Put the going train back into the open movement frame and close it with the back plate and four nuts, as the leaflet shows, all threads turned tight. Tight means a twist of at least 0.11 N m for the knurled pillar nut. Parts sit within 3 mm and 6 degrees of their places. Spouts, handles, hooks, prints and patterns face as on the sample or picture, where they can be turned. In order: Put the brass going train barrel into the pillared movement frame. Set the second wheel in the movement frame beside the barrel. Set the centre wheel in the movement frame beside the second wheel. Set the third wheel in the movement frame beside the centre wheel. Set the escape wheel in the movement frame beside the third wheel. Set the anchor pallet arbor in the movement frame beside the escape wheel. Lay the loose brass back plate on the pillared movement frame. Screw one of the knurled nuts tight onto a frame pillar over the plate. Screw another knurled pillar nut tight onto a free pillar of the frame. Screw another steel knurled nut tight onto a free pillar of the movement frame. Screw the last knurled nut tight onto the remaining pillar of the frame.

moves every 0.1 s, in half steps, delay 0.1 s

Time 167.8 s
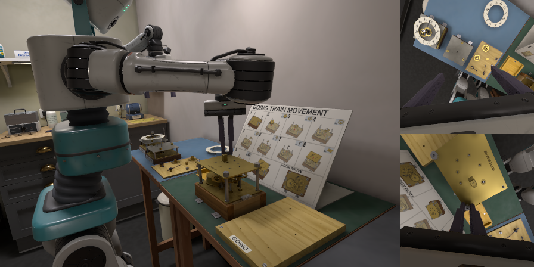C513 R519560435500600500401500517013e524501361 L453515513500600500592500461128e392470550

R500500500500590500500e500500500
R500500500500604500500
R500500500500606500500
R500500500500606500500
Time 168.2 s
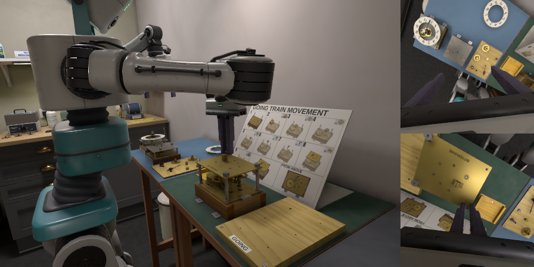C513 R519560435500600500433500574013e524502361 L453515513500600500592500461128e392470550

R500500500500606500500e500500500
R500500500500606500500
R500500500500608500500
R500500500500608500500
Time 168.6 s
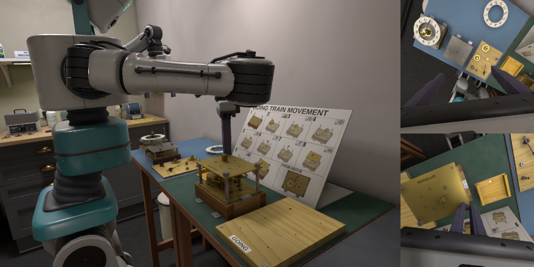C513 R519560435500600500508500600013e524502361 L453515513500600500592500461128e392470550

R500500500500606500500
R500500500500606500500e500502500
R500500500500606500500
R500500500500606500500
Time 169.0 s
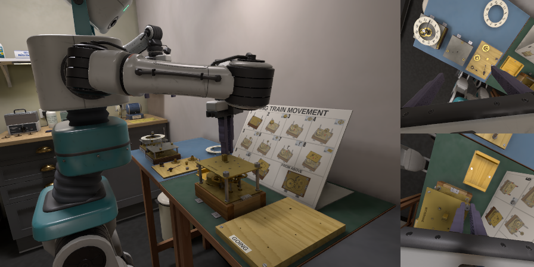C513 R519560435500600500578500562013e524504361 L453515513500600500592500461128e392470550

R500500500500606500500
R500500500500608500500e500500500
R500500500500608500500
R500500500500606500500
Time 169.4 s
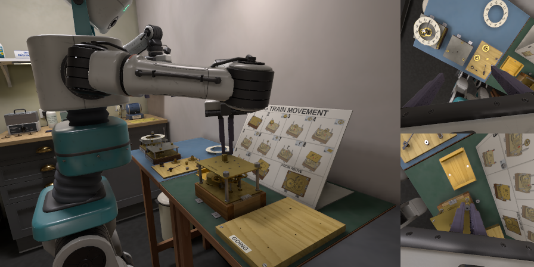C513 R519560435500600500599500485013e523505361 L453515513500600500592500461128e392470550

R500500500500606500500
R500500500500606500500
R500500500500606500500
R500500500500606500500e500502498
